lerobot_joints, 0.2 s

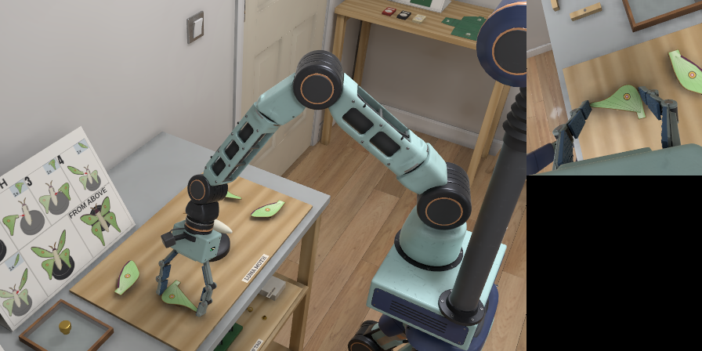R joints -18 46 6 103 36 27 81, 491 293 829, 1 37 -93, 100 -3 0, 103. Torso joints 369. Base. Camera -106 1053 1920, 37 -70 -60, -86 -50 5
{"j1.pos": -17.9, "j2.pos": 46.2, "j3.pos": 5.9, "j4.pos": 102.6, "j5.pos": 36.5, "j6.pos": 27.0, "j7.pos": 81.5, "grip.pos": 75, "t1.pos": 369.4, "forward.pos": 0.0, "left.pos": 0.0, "turn_left.pos": 0.0}

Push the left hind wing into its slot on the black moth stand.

{"j1.pos": -17.9, "j2.pos": 44.7, "j3.pos": 5.5, "j4.pos": 103.0, "j5.pos": 36.3, "j6.pos": 28.3, "j7.pos": 82.0, "grip.pos": 66, "t1.pos": 369.4, "forward.pos": 0.0, "left.pos": 0.0, "turn_left.pos": 0.0}
